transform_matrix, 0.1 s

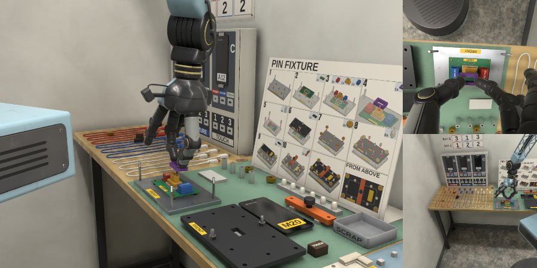R 576 10 92, -5 10 -99, 50 86 6, 18, tips 0 -21 176, 30 111 167, 0 20 178, -30 111 168. Base. Camera -135 -482 350, 83 50 -23, 52 -85 0
matrix: -0.865 0.499 -0.054 0.576 0.492 0.865 0.104 0.010 0.098 0.063 -0.993 0.092; gripper: 0.018; thumb: 0.000 -0.021 0.176; index: 0.030 0.111 0.167; middle: 0.000 0.020 0.178; ring: -0.030 0.111 0.168
base: 0.000 0.000 0.000

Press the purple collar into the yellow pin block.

matrix: -0.864 0.500 -0.057 0.573 0.492 0.864 0.112 0.018 0.105 0.069 -0.992 0.088; gripper: 0.003; thumb: 0.000 -0.018 0.175; middle: 0.000 0.015 0.176
